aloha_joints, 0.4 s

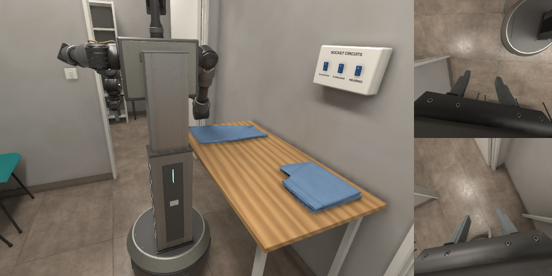R joints 17 4 4 110 -2 -104 10, 560 -319 931, 39 -9 -91, -21 -98 0, 57. L joints 90 30 -121 141 -70 -33 95, 350 222 932, 17 -4 -98, -96 20 -17, 55. Torso joints 825. Base. Camera -1073 198 1397, 84 -35 -41, -37 -93 3
[1.571, 0.527, -2.106, 2.466, -1.230, -0.582, 1.663, 0.50, 0.303, 0.070, 0.069, 1.913, -0.040, -1.808, 0.173, 0.52, 0.825, 0.000, 0.000, 0.000]

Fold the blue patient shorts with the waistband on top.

[1.572, 0.521, -2.107, 2.469, -1.232, -0.584, 1.672, 0.50, 0.301, 0.069, 0.071, 1.916, -0.040, -1.809, 0.171, 0.52, 0.825, 0.000, 0.000, -0.178]
